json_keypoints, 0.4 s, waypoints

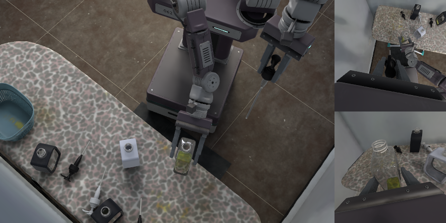R 639 132 814, 86 6 -51, 8 -100 0, 68. L 456 275 1180, 30 -3 -95, -33 -94 -7, 32. Camera 1037 195 2107, -38 -12 -92, -36 93 2
{"right": {"points": [535.8, 124.0, 875.5, 635.5, 175.6, 814.3, 642.1, 87.7, 814.4]}, "left": {"points": [419.8, 279.2, 1294.4, 447.7, 250.9, 1178.3, 464.7, 299.4, 1182.0]}}

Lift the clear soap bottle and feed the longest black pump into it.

{"right": {"points": [535.9, 124.1, 874.8, 636.2, 171.1, 814.3, 642.1, 93.1, 814.0]}, "left": {"points": [419.8, 279.1, 1294.5, 448.6, 253.6, 1178.6, 463.7, 296.5, 1181.8]}}
